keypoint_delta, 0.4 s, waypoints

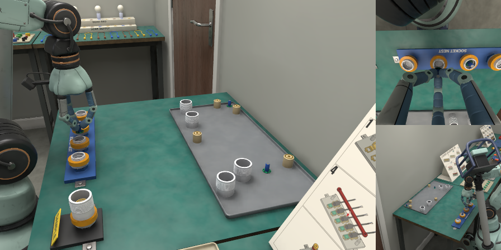R -275 355 689, 0 100 0, 27 0 96, 5, tips 0 -11 146, 9 5 146, -9 5 146. Base. Camera 444, 0 46 89, 100 0 0

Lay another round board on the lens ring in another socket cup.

R497507499500500505497500496t500508496i490493494m512494493 B500500500
